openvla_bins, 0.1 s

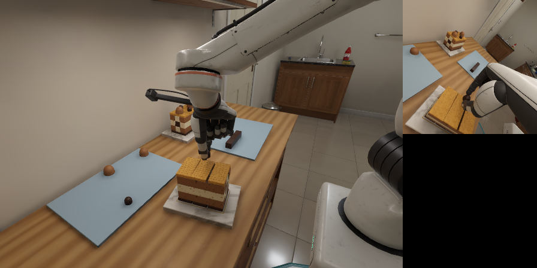R 16 48 605, 1 88 48, 28 -47 84, 8, tips 22 45 177, 23 84 178, 9 63 94, -14 59 84, -31 58 76. Base. Camera 509, -1 -88 -47

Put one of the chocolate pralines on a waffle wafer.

129 132 130 128 128 128 0 128 128 128 128 128 128 128 128 128 128 128 128 128 128 128 128 128 128
